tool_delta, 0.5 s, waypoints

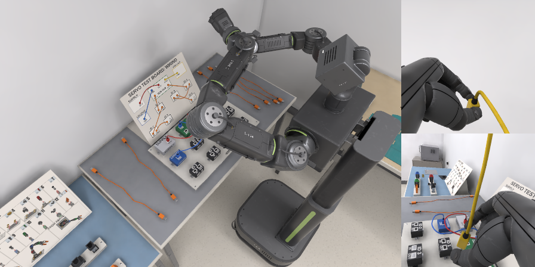R 107 992 907, -5 80 -60, -96 -21 -20, 19, tips 13 17 104, 13 62 105, 6 36 62, -8 34 55, -18 33 50. L 48 644 927, -28 52 81, 43 82 -37, 2, tips 13 -28 104, 14 -48 105, 6 -38 53, -8 -36 47, -18 -35 43. Base. Camera 2067, -1 84 55, 100 2 0

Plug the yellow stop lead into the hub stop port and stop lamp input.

R499501499500499500494t500504500i500496500m500500499r500500500l500500500 L500500500500500500498t502481492i503518491r500500500l501501501 B500500500
